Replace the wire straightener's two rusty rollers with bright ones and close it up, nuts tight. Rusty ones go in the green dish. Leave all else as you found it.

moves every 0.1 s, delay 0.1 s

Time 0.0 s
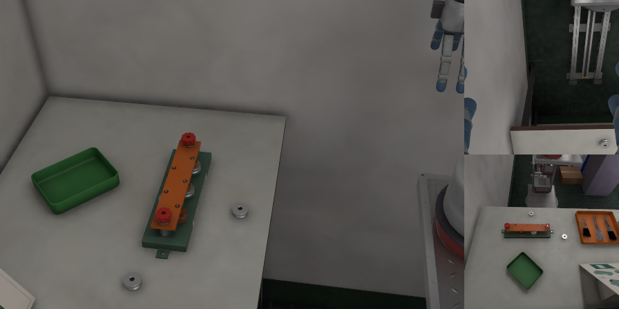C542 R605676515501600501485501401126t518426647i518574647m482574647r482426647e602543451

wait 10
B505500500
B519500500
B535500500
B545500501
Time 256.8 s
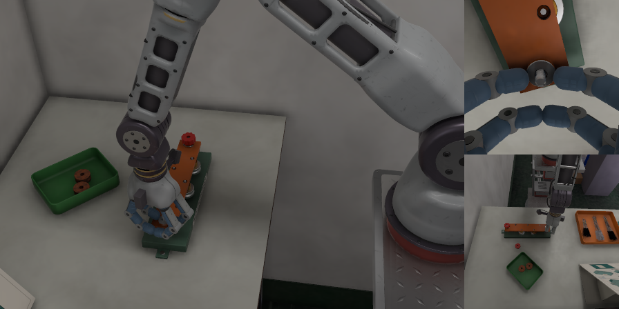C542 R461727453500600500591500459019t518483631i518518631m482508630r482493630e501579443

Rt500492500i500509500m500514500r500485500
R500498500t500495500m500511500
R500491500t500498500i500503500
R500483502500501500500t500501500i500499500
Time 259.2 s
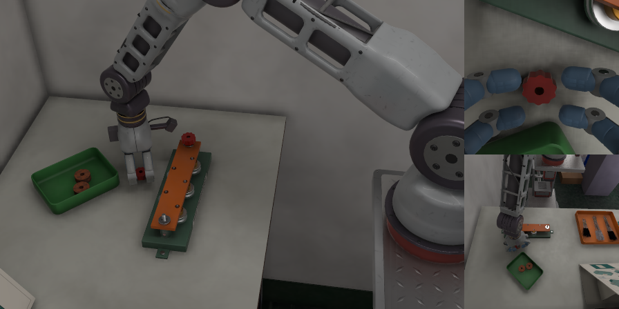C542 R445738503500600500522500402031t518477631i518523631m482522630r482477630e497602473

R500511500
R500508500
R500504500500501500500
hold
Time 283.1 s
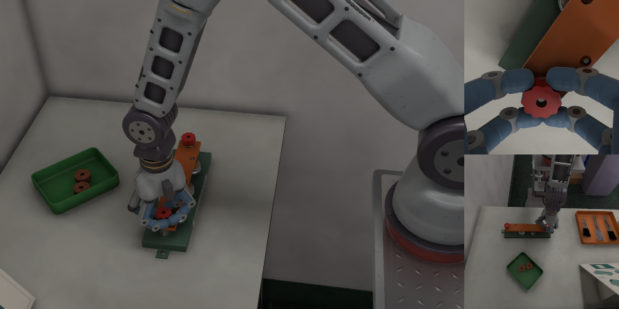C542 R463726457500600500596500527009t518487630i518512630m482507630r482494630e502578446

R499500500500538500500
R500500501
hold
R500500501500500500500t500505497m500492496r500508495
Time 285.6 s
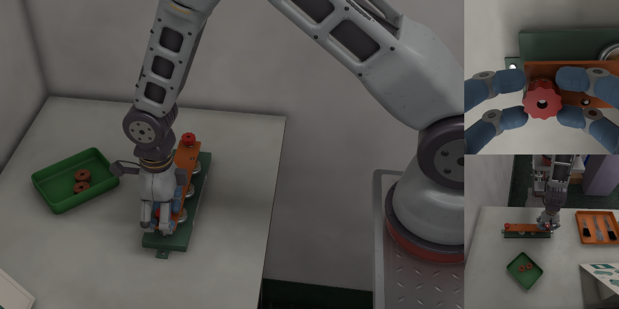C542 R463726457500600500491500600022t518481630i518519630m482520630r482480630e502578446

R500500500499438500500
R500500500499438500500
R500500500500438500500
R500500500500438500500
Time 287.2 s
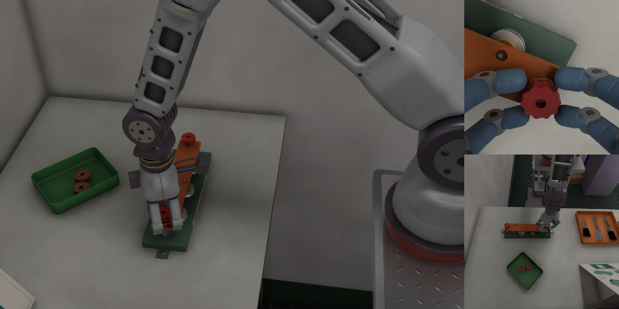C542 R463726457500600500548500412021t518481630i518518630m482518630r482481631e502578446

R500500500500441501500
R500500500500462501500
R501500500500485500500
hold
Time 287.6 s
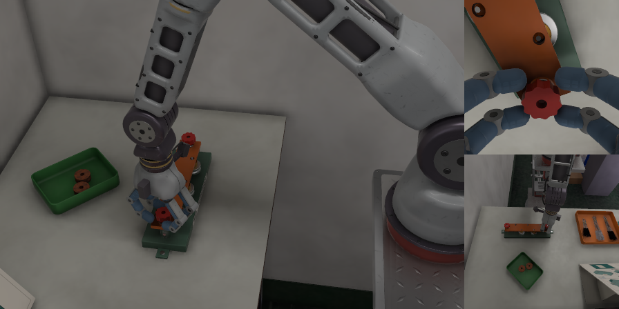C542 R463726457500600500587500451021t518481630i518518630m482518630r482481631e502578446

hold
R500500500500502500500i500499500m500499500r500502500
Rt501504500i500495500m500496500r500505500
R500500500500503500500r500505500
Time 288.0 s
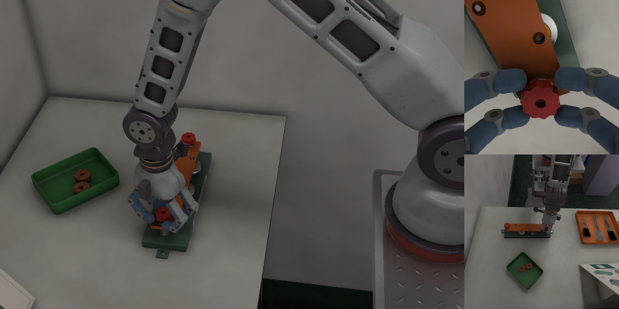C542 R463726457500600500587500451021t518481630i518518630m482518630r482482631e502578446

R500500500500503500500t500504500i500495500m500496500r500505500
R500500500500503500500t500503500i500495500m500495500r500505500
R500500500500506500500t500503500i500495500r500505500
R500500500500526500500t500498500i500501500m500495500r500500499
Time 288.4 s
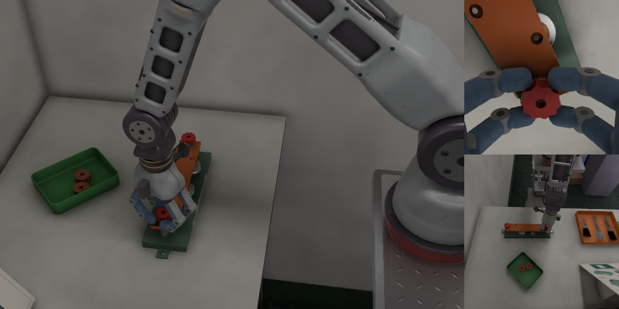C542 R463726457500600500584500446011t519486631i518512631m482512630r482488631e502578446

R500500500500548500500t500500499i500499499m500499500r500502499
R500501500500560500500t500503498i500495497m500496498r500505497
R500500500500562499500t500506497i500491496m500493496r500509495
R500500500500562499500t500507497i500490495m500491494r500511494
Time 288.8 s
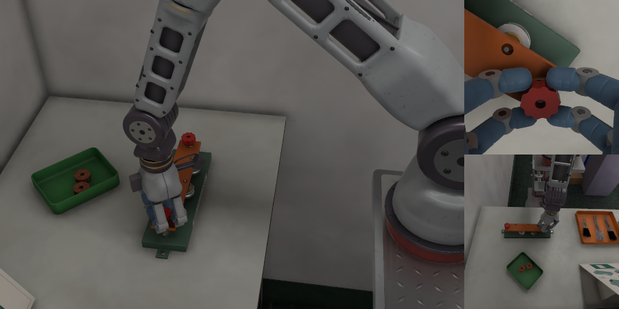C542 R463726457500600500523500403008t519487630i518511630m482510630r482489630e502578446

R500500500500562500500m500492495
R501499500501562500500r500509495
R501499500500563499500
R501499500500563499500
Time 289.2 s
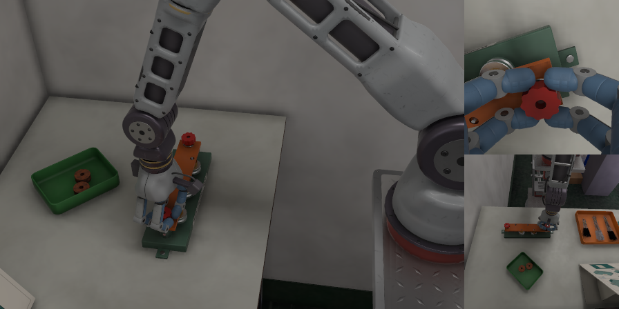C542 R463726457500600500439500420006t519488630i518510630m482509629r482490630e502578446

R501499500500563500500
R501499499501562500500
R501499499501562500500
R501500499500562500500
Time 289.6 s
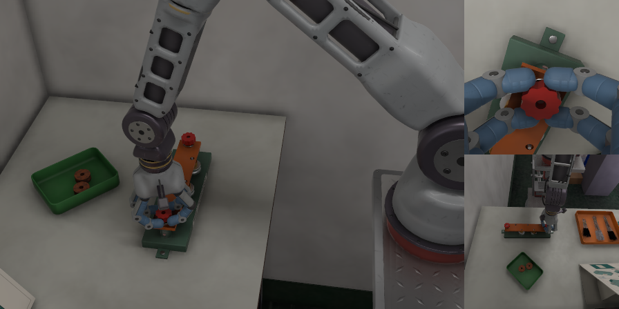C542 R463726458500600500401500486006t519488630i518510630m482509629r482491630e502578446

R501499499500563500500
R501499499500563500500
R500500499501562499500
R500499499501562499500
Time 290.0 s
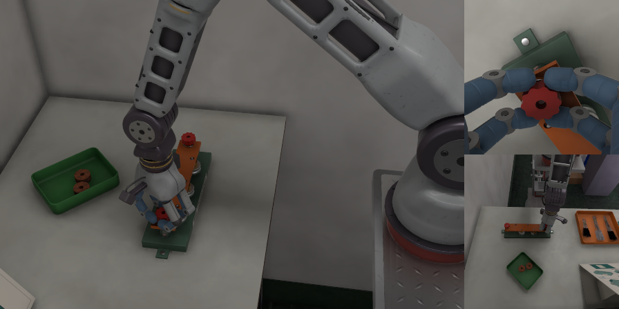C542 R463726458500600500435500576006t519488629i518510630m482509629r482491630e502578447

R500499499501563500500
R500499499500563500500
R500499499500562500500
R500500499501562500500
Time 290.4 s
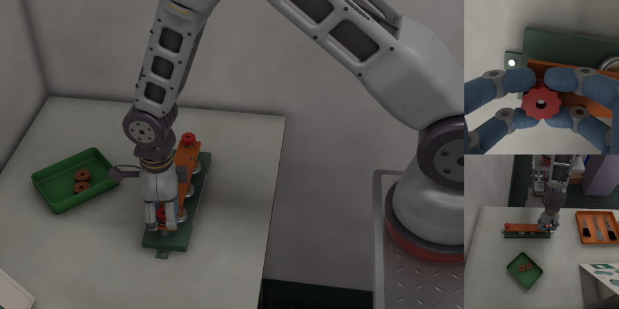C542 R463726458500600499507501600006t519488629i518510629m482509629r482491630e502578447

R499499499501563500500
R499499499500563499500
R499499499500562499500
R499499500500562500500
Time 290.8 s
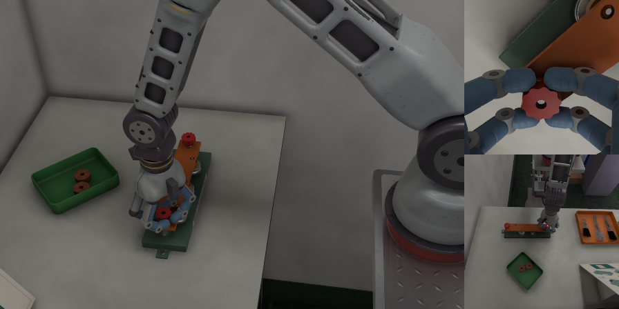C542 R463726457500600500588500548006t519488629i518510629m482509629r482491630e502578446

R499499500501559500500
R499499500500538500500
R500499500500515500500
R500499500
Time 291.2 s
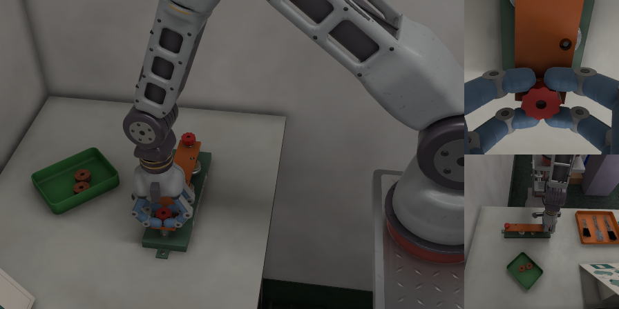C542 R463726457500600500600500494006t519488629i518510629m482509629r482491630e502578446

Rt500503498i500493496m500495498r500507496
Rt500501499i500496498m500497499r500504498
R500499500500499500500i500498499m500499499r500501499
R499500500500498500500t500500499i500499500m500500499r500500499
R499500500500498500500t500499500i500501500r500500499
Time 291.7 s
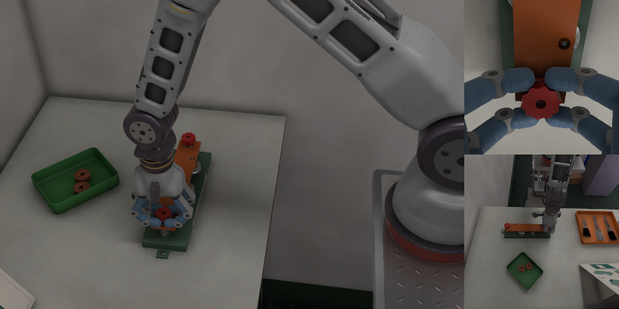C542 R463726457500600500600500495008t519487629i518511630m482510630r482490630e502578446

R500500500500498500500m500501500r500499500
R500500500500497500500t500499500i500501500r500499500
R500500500500493500500t500497500i500503500m500503500r500497500
R500500500500474500500t500493501i500506500m500507500r500492500
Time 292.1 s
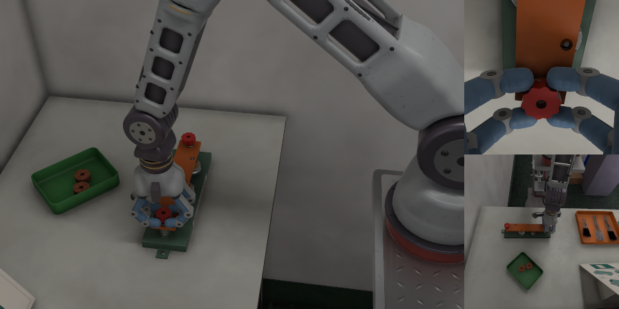C542 R463726457500600500600500499010t519486629i518512630m482511630r482489630e502578446

R500500500500453500500t500493501i500507500m500509500r500491500
R500500500500441500500t500496501i500506501m500508501
R500500500499438500500t500501500i500502500m500503501r500498500
R500500500499437500500t500502500m500500501
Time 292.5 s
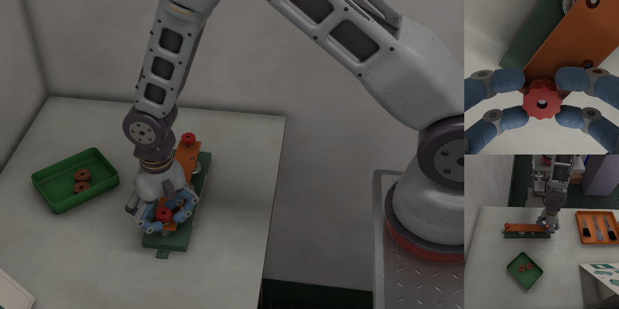C542 R463726457500600500572500569024t519480631i518519630m482520630r482480630e502578446

R500500500500437500500i500499500m500498500
R500500500500438500500
R500500500500438500500m500499500
R500500500499438500500
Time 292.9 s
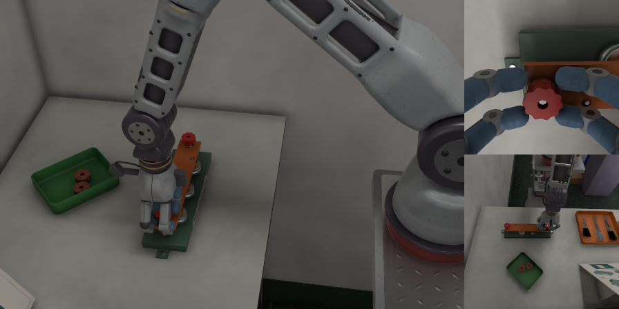C542 R463726457500600500491500600021t519482630i518519630m482519630r482481630e502578446

R500500500499437500500
R500500500499438501500
R500500500500438501500
R501500500500438500500
